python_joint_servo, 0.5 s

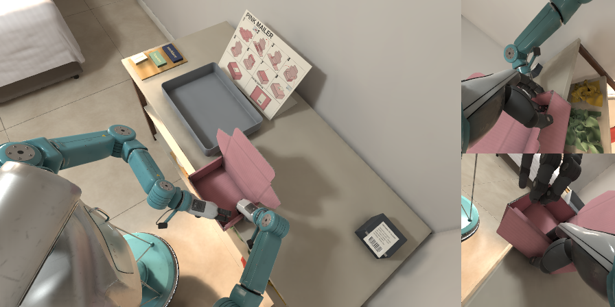R joints 58 29 -45 75 79 -80 -59, 542 -154 819, 1 -4 -100, 4 100 -4, 3, tips 15 38 123, 21 56 124, 5 57 123. L joints 60 15 -78 116 10 -65 45, 443 -108 899, 33 -22 -92, -60 70 -39, 55, tips 15 -12 124, 21 -82 125, 4 -82 125. Torso joints 263. Base. Camera 304 -245 1767, 34 31 -89, 79 -60 9
right.servo_j([1.016, 0.501, -0.793, 1.314, 1.382, -1.390, -1.037])
right.gripper.move(0.003)
right.move_thumb(0.015, 0.038, 0.123)
right.move_index(0.021, 0.056, 0.124)
right.move_middle(0.005, 0.057, 0.123)
left.servo_j([1.051, 0.260, -1.353, 2.026, 0.182, -1.139, 0.787])
left.gripper.move(0.055)
left.move_thumb(0.015, -0.012, 0.124)
left.move_index(0.021, -0.082, 0.125)
left.move_middle(0.004, -0.082, 0.125)
torso.move(0.263)
base.move(0.000, 0.000, 0.000)

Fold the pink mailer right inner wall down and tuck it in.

right.servo_j([1.004, 0.495, -0.802, 1.292, 1.375, -1.383, -1.055])
right.gripper.move(0.000)
right.move_thumb(0.018, 0.060, 0.113)
right.move_index(0.020, 0.041, 0.118)
right.move_middle(0.005, 0.053, 0.121)
left.servo_j([1.037, 0.251, -1.361, 2.005, 0.156, -1.129, 0.793])
left.gripper.move(0.056)
